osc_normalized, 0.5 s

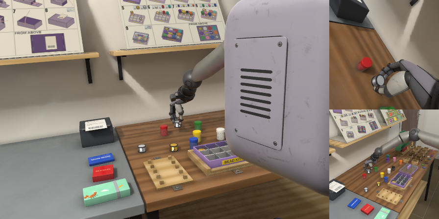R 675 -235 53, 0 0 -100, 100 -5 0, 25, tips 12 19 105, 20 57 105, 5 57 105, -8 35 49. Base. Camera -136 309 367, 83 -50 -26, -53 -85 -7

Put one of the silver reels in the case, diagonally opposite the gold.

[-0.318, -0.015, 0.157, -0.003, -0.005, 0.440, 0.77, -0.005, 0.015, -0.007, -0.003, -0.013, 0.000, 0.000, 0.000, 0.000, 0.000, 0.008, -0.014, 0.000, 0.000, 0.000]
